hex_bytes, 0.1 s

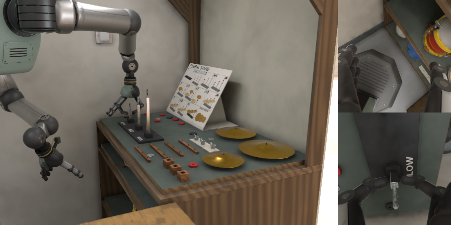R -192 385 1531, -4 100 -4, -92 -5 -38, 19, tips 0 -20 129, 23 102 129, 0 17 131, -23 102 130. L -433 554 1224, 20 83 52, 96 -6 -27, 126, tips 0 76 145, 23 -74 147, 0 -74 147, -23 -74 147. Base. Camera 1254, 0 24 97, 100 1 0

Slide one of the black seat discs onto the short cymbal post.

80180D719800800800D88800800800800800800800800800800800800800800800800800800000800800800800800800800800800800800800800800800
